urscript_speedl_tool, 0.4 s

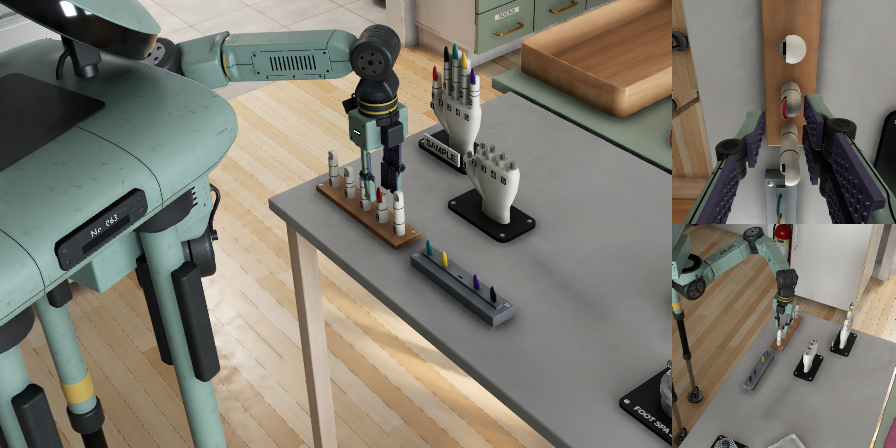R 6 945 1402, -2 100 -1, 82 2 57, 31. Base. Camera 1034, -4 59 81, 100 7 0

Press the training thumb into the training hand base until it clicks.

speedl(in_tool([0.020, 0.013, 0.051, -0.04, 0.00, 0.00]), a=5)
rq_move(200)
set_base([0.000, 0.000, 0.000])
